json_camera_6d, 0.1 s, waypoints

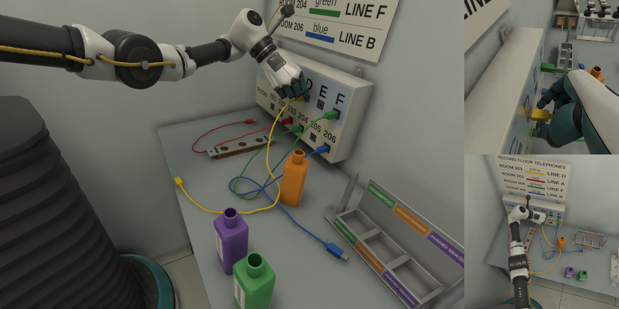R 190 -162 624, 57 53 63, 27 60 -75, 7, tips 6 33 122, 15 65 126, 7 45 63, -10 43 56, -22 42 51. Base. Camera 442, -2 -80 -60
{"arm": {"position": [0.190, -0.162, 0.624], "rotation": [0.776, -0.600, -0.195, 0.275, 0.600, -0.752], "gripper": 0.007, "thumb": [0.006, 0.033, 0.122], "index": [0.015, 0.065, 0.126], "middle": [0.007, 0.045, 0.063], "ring": [-0.010, 0.043, 0.056], "little": [-0.022, 0.042, 0.051]}, "base": [0.000, 0.000, 0.000]}

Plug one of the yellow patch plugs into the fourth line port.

{"arm": {"position": [0.189, -0.162, 0.625], "rotation": [0.776, -0.600, -0.195, 0.275, 0.599, -0.752], "gripper": 0.008, "thumb": [0.013, 0.030, 0.124], "index": [0.015, 0.065, 0.126], "middle": [0.007, 0.042, 0.068], "ring": [-0.010, 0.042, 0.060], "little": [-0.021, 0.039, 0.055]}, "base": [0.000, 0.000, 0.000]}
